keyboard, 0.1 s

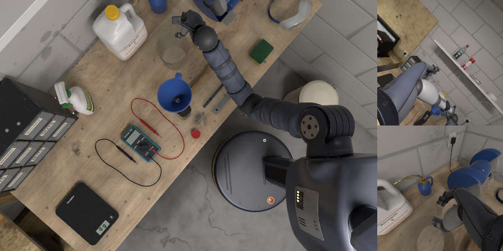R -24 1013 432, -52 86 2, 26 14 95, 40, tips 15 19 124, 23 73 126, 6 74 125, -10 43 55, -22 42 51. L 97 508 -251, -14 8 99, 99 7 14, 96, tips 15 12 123, 21 -106 124, 4 -106 125, -13 -107 122, -28 -104 102. Camera 1198, 1 100 7, 100 -1 0

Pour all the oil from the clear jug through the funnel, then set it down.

R> d1 f14 x15
